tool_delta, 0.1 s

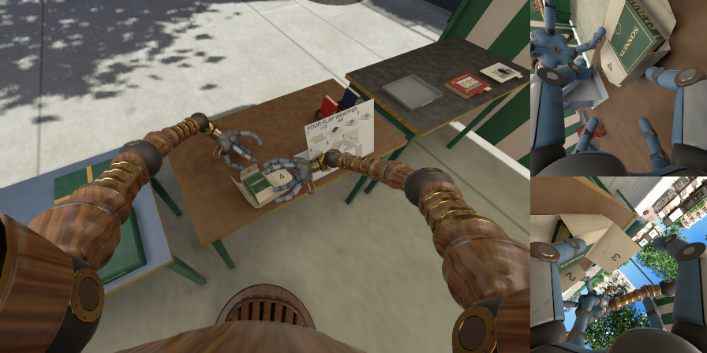R 33 821 511, -93 24 -27, -23 -97 -9, 157, tips 0 -87 179, 90 0 179, 0 90 179, -90 -1 179. L -73 850 679, 78 60 -19, -58 57 -58, 131, tips 0 76 179, 76 0 179, 0 -75 179, -75 0 178. Base. Camera 948, 0 84 55, 100 0 0

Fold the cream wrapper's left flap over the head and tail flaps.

R505488504500501502538t500458487i500500500m500500500r500500500 L500501500500500500501i500500500m500500500r500500500 B500500500
